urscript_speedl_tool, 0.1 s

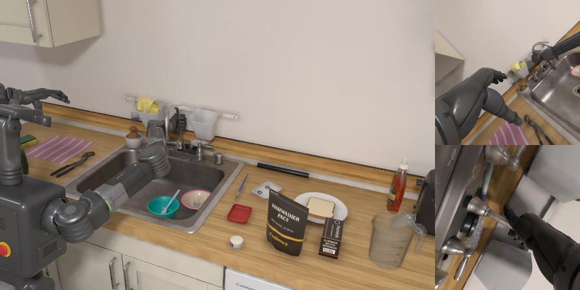R -104 727 1635, 92 22 31, -32 0 95, 0, tips 63 97 78, 22 46 72, 5 45 67, -12 42 60, -29 43 57. L -626 574 1426, 41 84 37, -62 55 -57, 96, tips 15 12 123, 21 -106 124, 4 -106 125, -13 -107 122, -28 -104 102. Base. Camera 865, 1 45 90, 100 -2 0

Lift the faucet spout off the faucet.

speedl(in_tool([-0.020, 0.015, 0.004, -0.23, 0.00, -0.07]), a=5) # right
rq_move(255) # right
set_thumb([0.000, 0.000, 0.000]) # right
set_index([-0.009, -0.001, -0.010]) # right
set_middle([0.000, -0.008, -0.010]) # right
set_ring([-0.008, -0.008, -0.012]) # right
set_little([0.000, 0.000, 0.000]) # right
speedl(in_tool([0.000, 0.000, 0.000, 0.00, 0.00, 0.00]), a=5) # left
rq_move(0) # left
set_thumb([0.000, 0.000, 0.000]) # left
set_index([0.000, 0.000, 0.000]) # left
set_middle([0.000, 0.000, 0.000]) # left
set_ring([0.000, 0.000, 0.000]) # left
set_little([0.000, 0.000, 0.000]) # left
set_base([0.000, 0.000, 0.00])
